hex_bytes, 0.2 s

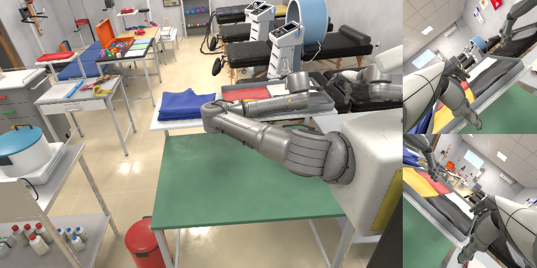R 569 593 1091, -8 94 33, -23 -34 91, 104, tips 9 -10 133, 25 112 135, 7 113 135, -11 113 132. L 368 592 1082, 6 94 34, -16 34 -93, 104, tips 9 10 133, 25 -113 135, 7 -113 135, -12 -113 132. Base. Camera 1028, -6 57 82, 99 10 0

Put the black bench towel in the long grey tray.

7FE80980A80A8028010008008008008008008008008008008008008007FD7F780A8008008000008008008008008008008008008008008008006DF800800
